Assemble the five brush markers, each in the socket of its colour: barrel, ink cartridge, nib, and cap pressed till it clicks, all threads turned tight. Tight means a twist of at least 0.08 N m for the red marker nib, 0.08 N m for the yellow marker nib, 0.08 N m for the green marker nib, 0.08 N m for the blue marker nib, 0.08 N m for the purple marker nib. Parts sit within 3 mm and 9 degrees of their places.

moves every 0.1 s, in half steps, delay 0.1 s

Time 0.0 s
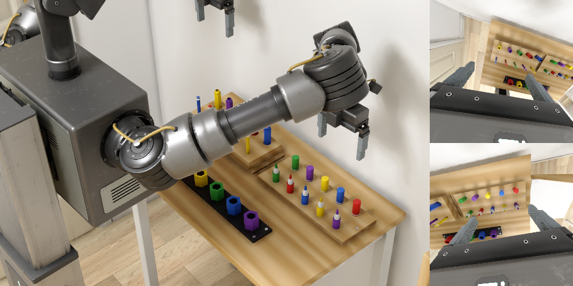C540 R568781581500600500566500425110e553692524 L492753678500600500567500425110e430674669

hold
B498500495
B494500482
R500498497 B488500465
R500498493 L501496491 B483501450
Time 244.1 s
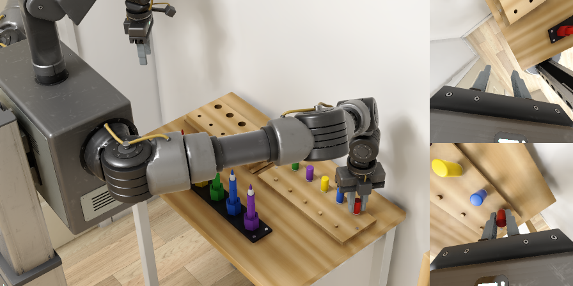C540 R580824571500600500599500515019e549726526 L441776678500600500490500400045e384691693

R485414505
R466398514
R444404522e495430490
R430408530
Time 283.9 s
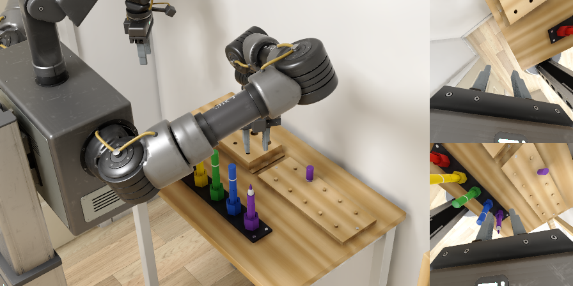C540 R520785587499600500599501516034e540693533 L442776678501600500490500400045e384691693

R596542549
R588564547
R582578543
R575588539
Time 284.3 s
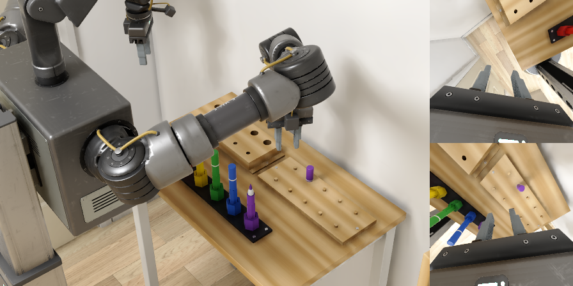C540 R539795597499600500599501516034e540700539 L441776678501600500490500400045e384691693

R569588537
R552582527
R533568518
R515544509
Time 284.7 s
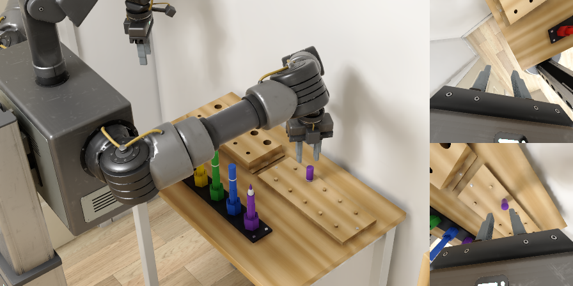C540 R552811603499600500599501516034e539714548 L441776678500600500490500400045e384691693

R505518503
hold
hold
hold
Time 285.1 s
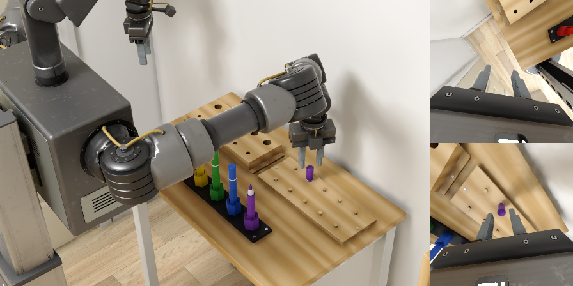C540 R553815604500600500599500516034e538718550 L441776678501600500490500400045e384691693

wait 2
R500508500
R500518500
R498536499e498516508
R500546500e496524510
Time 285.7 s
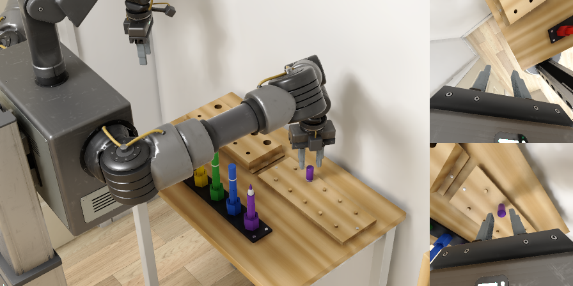C540 R553817604500600500599500516034e538720550 L441776678501600500490500400045e384691693

R500542500
R501528498
hold
R498504499
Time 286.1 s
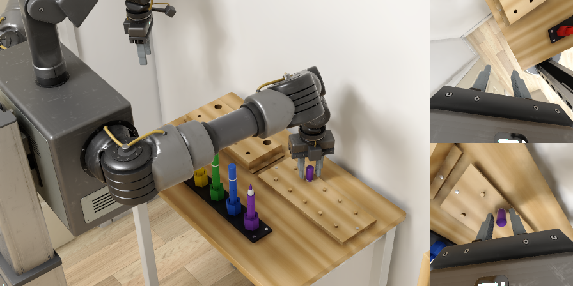C540 R553825604500600500599500516034e537724552 L441776678500600500490500400045e384691693

hold
R500500500500500500475
hold
hold
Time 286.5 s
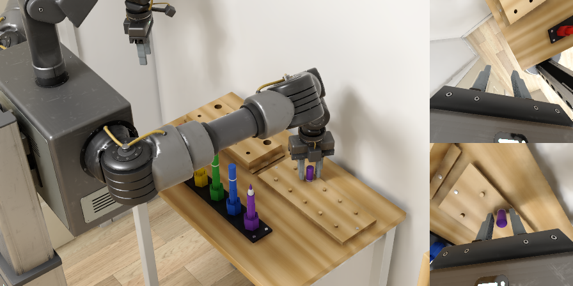C540 R553825604500600500599500516034e537725552 L441776678501600500490500400045e384691693

hold
hold
hold
R498494499
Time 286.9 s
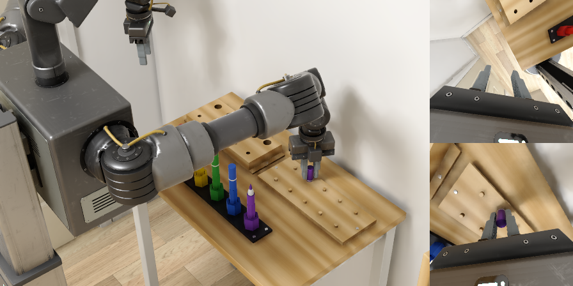C540 R553825604500600500599500516019e537725552 L441776678500600500490500400045e384691693

R498484499
R497458498
R494426494
R483404482
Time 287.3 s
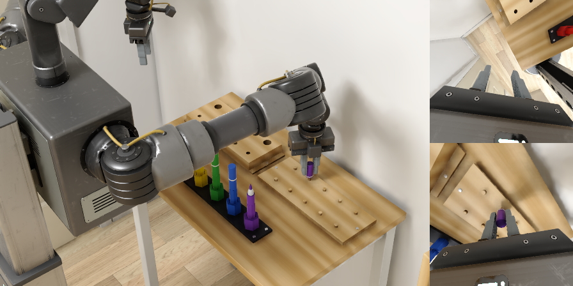C540 R553820603500600500599500516019e538722551 L442776678500600500490500400045e384691693

R465400465
R451406449e515420441
R444412442e511426439
R440420437
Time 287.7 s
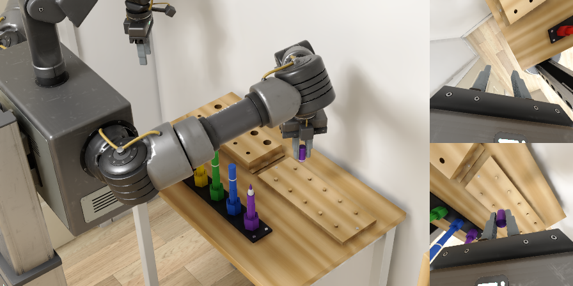C540 R545800596501600501599499516019e541707541 L441776678500600500490500400045e384691693

R435428434
R429446428
R422468420
R418488415e505480449
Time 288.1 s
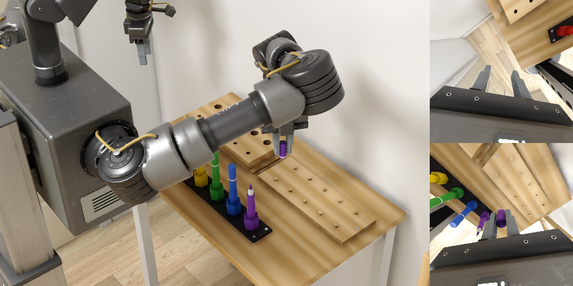C540 R531786582501600501599499516019e543696527 L441776678500600500490500400045e384691693

R419498418
R429504428
R446510446
R467514466
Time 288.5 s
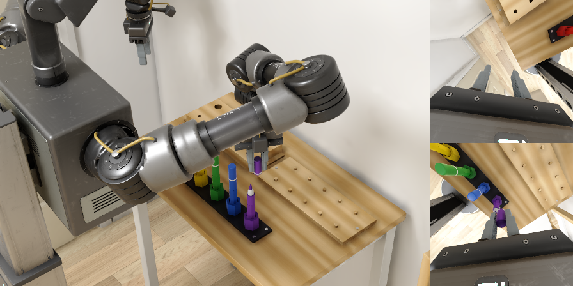C540 R516786567500600501599499516019e544693518 L441776678501600500490500400045e384691693

R483516485
R495514497
hold
hold
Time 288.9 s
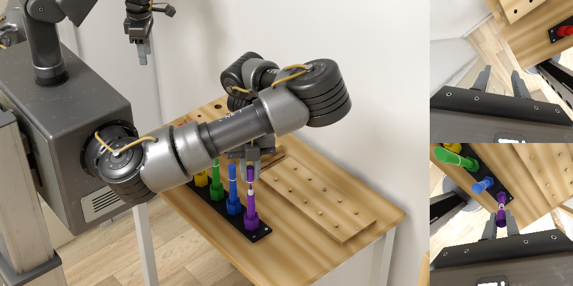C540 R513789564500600500599500516019e545695517 L441776678500600500490500400045e384691693

hold
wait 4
R500502500
R501508498
R501520498
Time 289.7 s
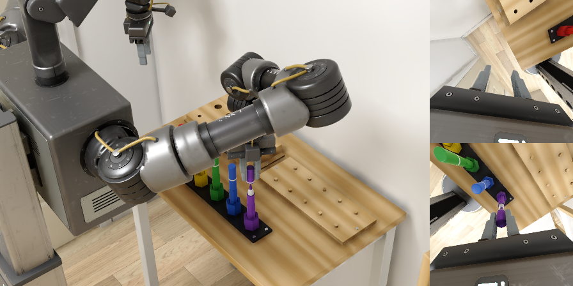C540 R513789564500600500599500516019e545695518 L441776678500600500490500400045e384691693

R500530500
R500536500
R500536500
R500528500
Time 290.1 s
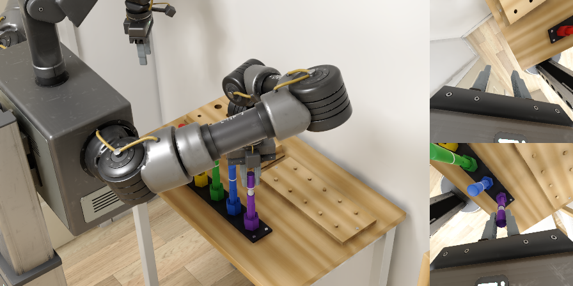C540 R513794564500600500599500516019e546700519 L441776678500600500490500400045e384691693

R500520500
R498516499
R498516499
R500520500
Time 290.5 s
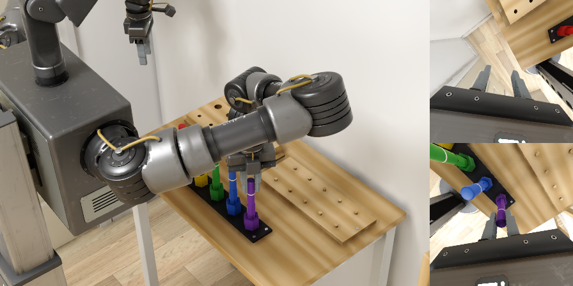C540 R513799564500600500599500516019e547703520 L441776678501600500490500400045e384691693

R500526500
R501528498
R501528498e499514509
hold
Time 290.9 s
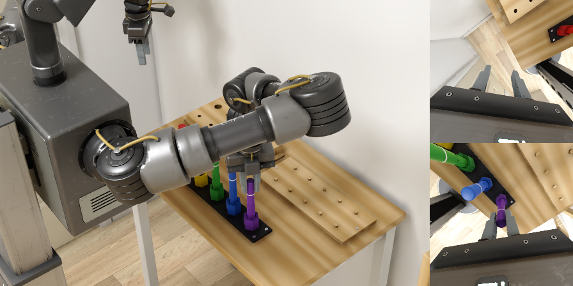C540 R513799564501600500599499516019e547704521 L441776678501600500490500400045e384691693

hold
R501522498
R501516498
R501500498
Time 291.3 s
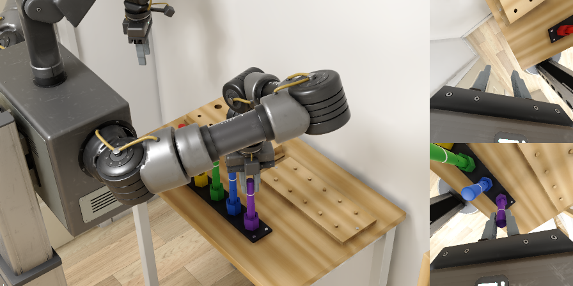C540 R513799564501600500599499516019e547703521 L441776678501600500490500400045e384691693

R501486498
R501478498
R498478499
R498488499
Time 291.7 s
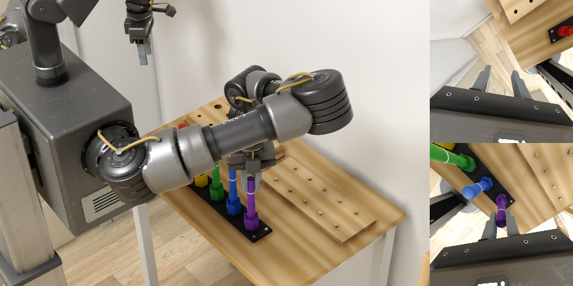C540 R513797564499600500599500516019e547701520 L442776678500600500490500400045e384691693

hold
hold
R501506498
R501512498
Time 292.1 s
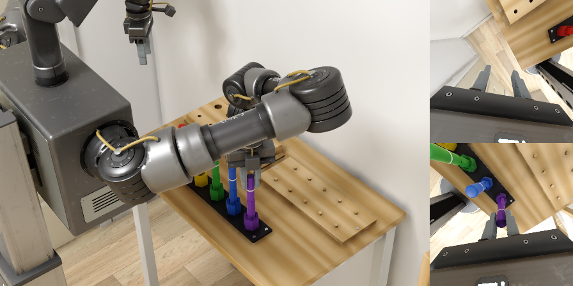C540 R513796564500600500599500516019e546700519 L441776678500600500490500400045e384691693

R500516500
R500516500498500499515
hold
hold
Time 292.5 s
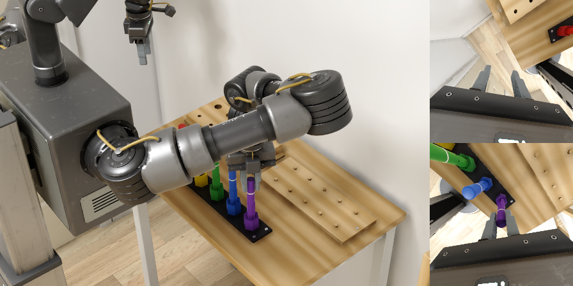C540 R513798564500600500599500516019e547702520 L441776678500600500490500400045e384691693

hold
hold
R500490500
R500474500
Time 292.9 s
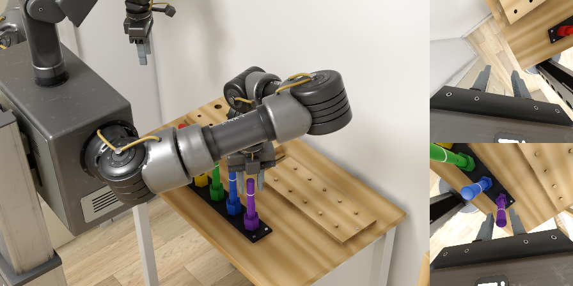C540 R513799563500600500599500516034e547703521 L441776678500600500490500400045e384691693

R500442500
R501416498
R513408489e482430456
R531418479500500500540e484438438
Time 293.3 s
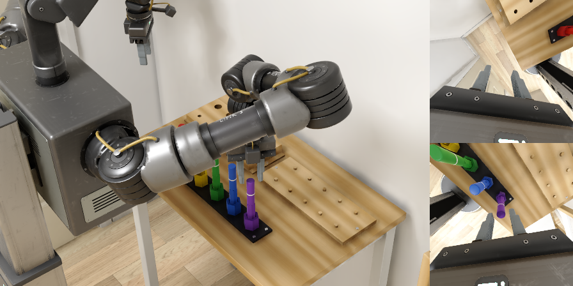C540 R514788564500600500599500516034e545695517 L442776678500600500490500400045e384691693

R558446463500500500540e490458421
R582476450500500500540e495480412
R595494441500500500540e500502411
R595500441500500500531e501514418
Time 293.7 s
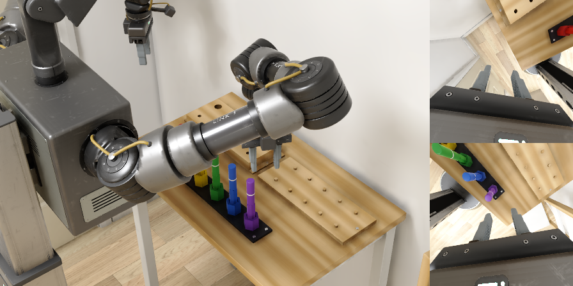C540 R524776557500600500599500516049e543685502 L441776678501600500490500400045e384691693

R583500448
R564500460
R538500476
R515500491
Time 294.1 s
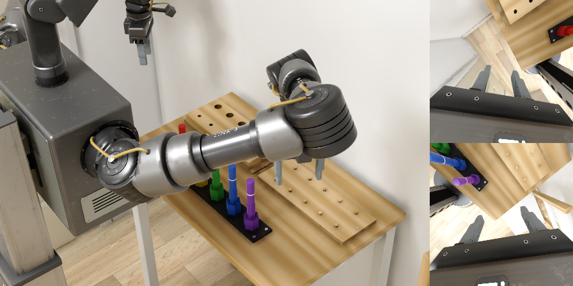C540 R541776546500600500599500516080e543689487 L441776678500600500490500400045e384691693

hold
hold
hold
hold
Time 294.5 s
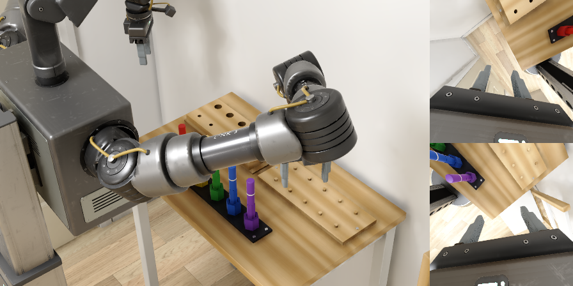C540 R543776545500600500599500516080e543689486 L441776678501600500490500400045e384691693

hold
hold
hold
hold
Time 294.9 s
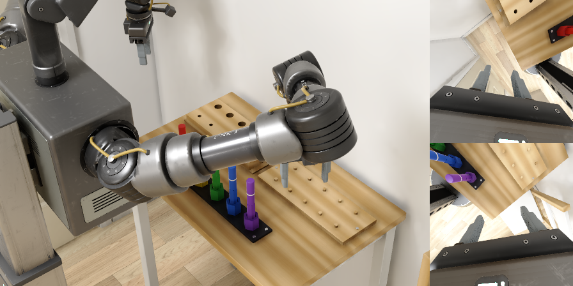C540 R543776545500600500599500516080e543689486 L441776678500600500490500400045e384691693

hold
hold
hold
hold
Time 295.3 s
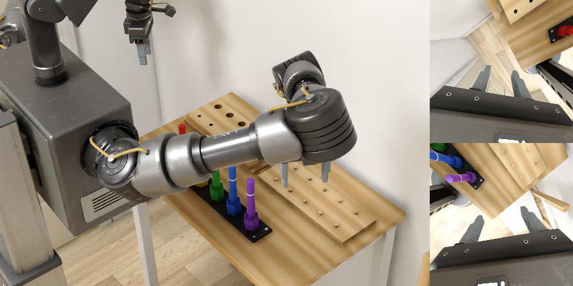C540 R543776545500600500599500516080e543689486 L441776678500600500490500400045e384691693

done
